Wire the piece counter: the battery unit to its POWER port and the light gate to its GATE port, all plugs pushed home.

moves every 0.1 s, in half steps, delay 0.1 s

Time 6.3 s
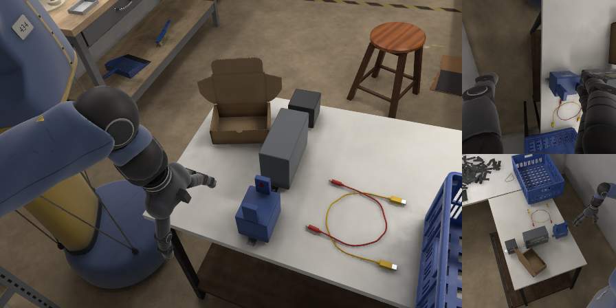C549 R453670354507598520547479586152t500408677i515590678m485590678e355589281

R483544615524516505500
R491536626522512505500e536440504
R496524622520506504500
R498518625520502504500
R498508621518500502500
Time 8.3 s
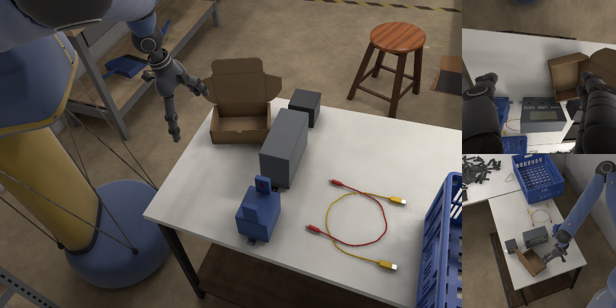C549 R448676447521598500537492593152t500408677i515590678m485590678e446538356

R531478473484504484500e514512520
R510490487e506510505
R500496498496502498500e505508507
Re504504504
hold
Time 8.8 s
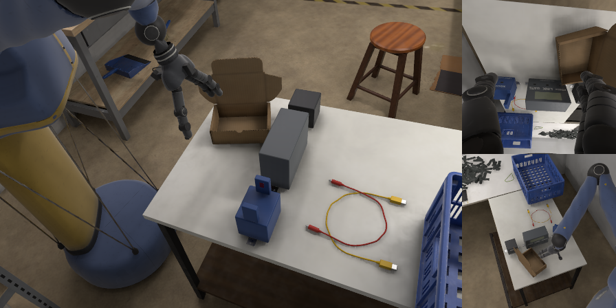C549 R456672442531594487540500592152t500408677i515590678m485590678e451539363

hold
R494500485506498499500t500502500i500499500m500499500e475498455
R491504471514494498500t500510500i500490500m500490500e451496418
R489506458518492498500t500512500i500488500m500488500e433504384
R489506454520492498500t500511500i500489500m500489500e417518364
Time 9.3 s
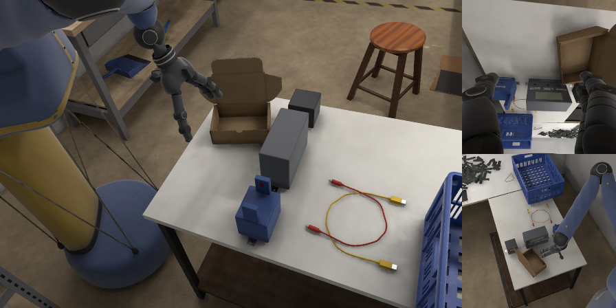C549 R456673439532594491538496592152t500412677i515587679m485587679e446538356

R491506457523494497500t500508499i500490499m500490499e404528356
R488506460523494497500t500506500i500489500m500489500e395534359
R490504461520492498500t500505500i500489500m500489500e388540368
R490506461520492498500t500506500i500488500m500488500e380548373
R488506460520494498500t500507500i500489500m500489500e373556377
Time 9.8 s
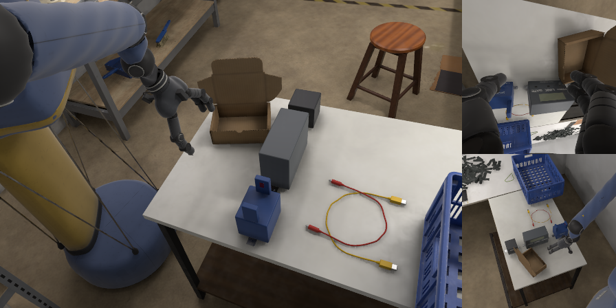C549 R454675428534593512531477592120t500426677i515568678m485568678e423543323

R489506458520494498500t500508500i500489500m500489500e366562386
R491506459520492498500t500508500i500488500m500488500e361566397
R493508459520492498500t500509500i500488500m500488500e358580405
R492506465520494498500t500509499i500488494m500488494e368586422
R493504473516496498500t500509499i500488488m500488488
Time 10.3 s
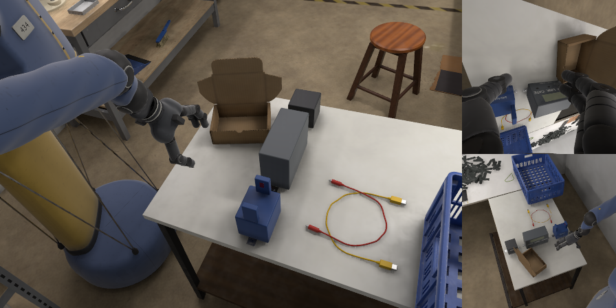C549 R452677416534589531525460588091t500438677i515551678m485551678e390558295

R494502483510498499500t500509500i500487483m500487483
R497500494504498500500t500510499i500489488m500489488
Rt500512491i500497493m500497493
Rt500512487i500497498m500497498
R498498502t500512484
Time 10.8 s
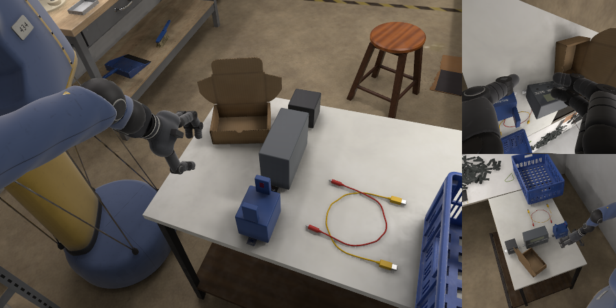C549 R451678412533586540522452585057t500453674i515532661m485532661e374570287

Rt500509493
Rt500505502i500494498m500494498
R498496504t500496504i500499500m500499500
Rt500500497i500501500m500501500
R498496504t500502495
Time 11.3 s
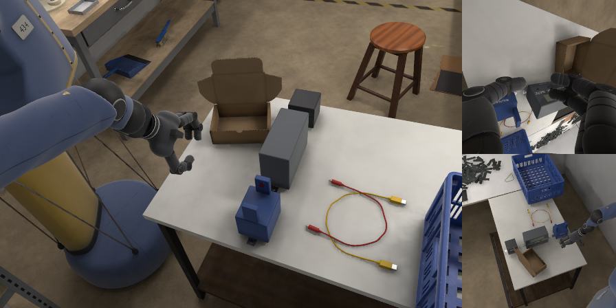C549 R451678412533586540522452585041t500465664i515528659m485528659e374570287

Rt500504496i500498499m500498499
Rt500498500i500501500m500501500
Rt500501499
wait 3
R498498500
R498498498500502500500
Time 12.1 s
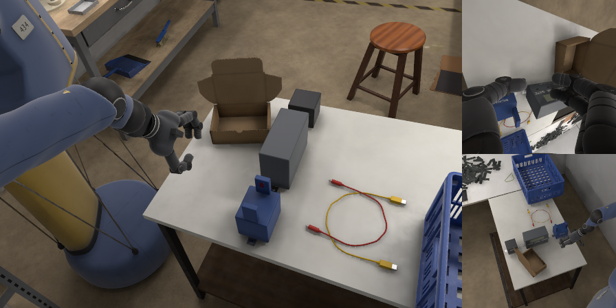C549 R451678412533586540522452585041t500467659i515531660m485531660e375569287

R498498498
R498496498
R498498498498502498500
R498498496e485506494
R498498496500502500500
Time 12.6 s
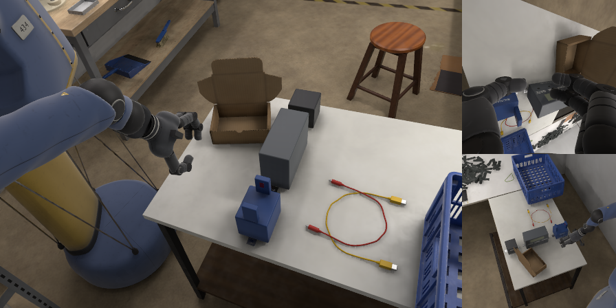C549 R451678411534586539523452585041t500467659i515531660m485531660e373571287

R499496494500502500500
R499498494498504500500
R499498494e487508494
R499500494500502500500e483510494
R497500492500504500500e477514491
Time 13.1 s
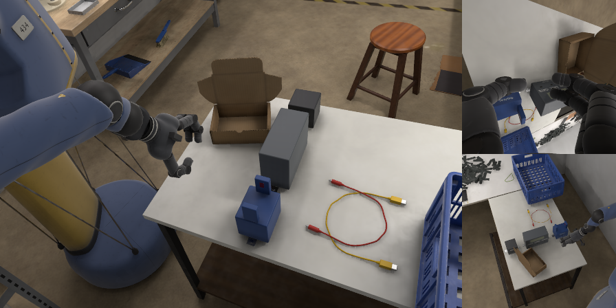C549 R451678409535586538525453584041t500467659i515531660m485531660e371571286

R497498492e481516494
R497500492498502500500e483514494
R499500492500504500500e481516494
R499500492500504500500e477518491
R497500492500504500500e477516491
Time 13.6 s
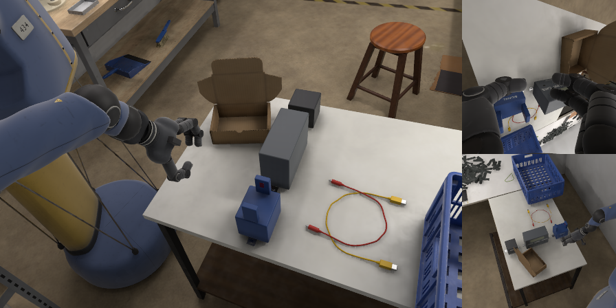C549 R451679406536586537528453584041t500467659i515531660m485531660e368572285

R497500492498504500500e479522492
R499500492498504500500e483522494
R497502490500504500500e480520496
R497500490500506500500
R497502492
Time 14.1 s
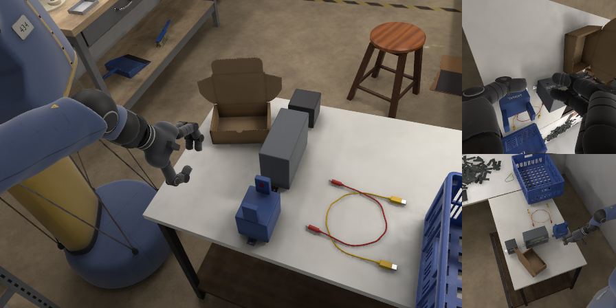C549 R451680403537586535531453583041t500467659i515531660m485531660e365573284

R497504494500504500500e479526494
R499502494500506500500e481520494
R498502496e481526494
R496504496500504500500e479530494
R496504496500504500500e477536493
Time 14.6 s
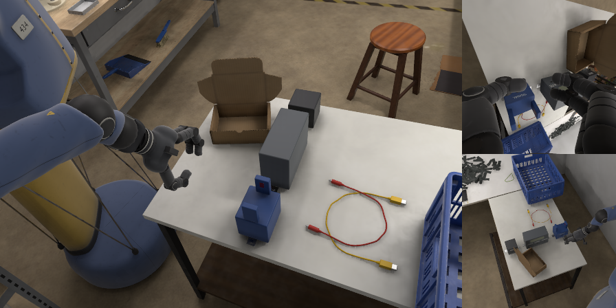C549 R450681400538586534535452581041t500467659i515531660m485531660e362576283

R498502496500504500500e483536494
R498506498500504500500e482534496
R498506500500506500500e484532496
R498506500
R498504502502504500500
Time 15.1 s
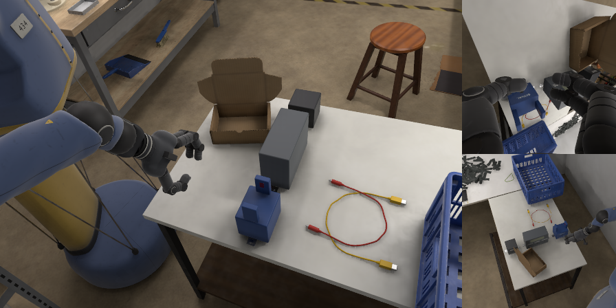C549 R450683398540586533538452579041t500467659i515531660m485531660e359581282

R500504504502504500500
R500506504
R499506506500502500500e498516500
R499508510502504500500e486550498
R499508510502504500500
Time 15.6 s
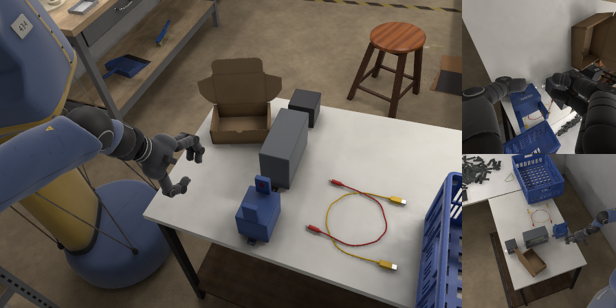C549 R450685398540585533540451577041t500467659i515531660m485531660e357586282

R501506510e484570498
R501504512502502500500e486564500
R502510520e490574501
R501508522e504544502
R503510525502502500500e509532505
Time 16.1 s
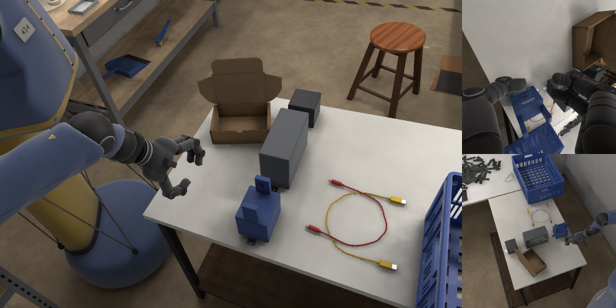C549 R449687399541585534543450575041t500467659i515531660m485531660e355594282

R501520528e513532506
R501510524502502502500e514522504
R499510524502500502500e512520503
R500508520e508512501
R500504520e510506501
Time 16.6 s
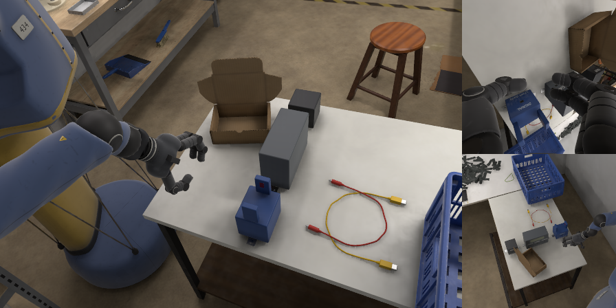C549 R450690404540585535544449574041t500467659i515531660m485531660e358604283

R499504522502500500500e510508503
R501504522e512506503
R501506522500498500500e514510504
R501502524500498500500e514510504
R499504526502498500500e515508508
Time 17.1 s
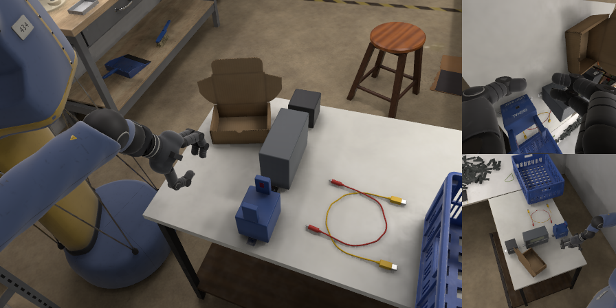C549 R451692409540584536543448574041t500467659i515531660m485531660e363609285

R501502526500496500500e519506506
R503502525e518508504
R503502525500498500500e517508506
R501502526500496500500e519504506
R501500526e521502506
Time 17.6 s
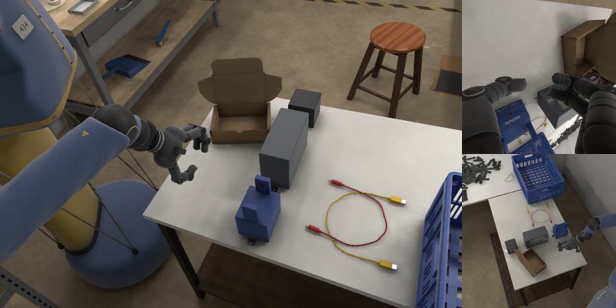C549 R452694416539584537541448575041t500467659i515531660m485531660e369614287

R501500526498496500500e523504507
R501500526498496500500e525502509
R503498525498496500500e523500507
R503498525498496500500e522500505
R501500524498494500500e523500509
